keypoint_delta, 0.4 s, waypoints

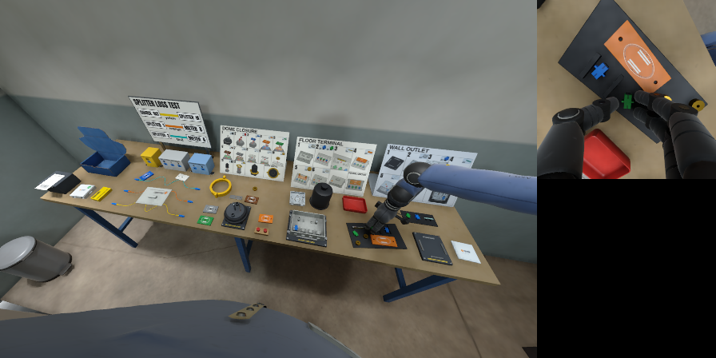R 516 811 425, 1 100 0, -79 1 -61, 24, tips 0 -24 177, 15 22 178, -15 22 178. Base. Camera 845, 0 74 67, 100 1 0

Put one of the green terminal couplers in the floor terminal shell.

R499504500498500497505500503t500503500i500498500m500497500
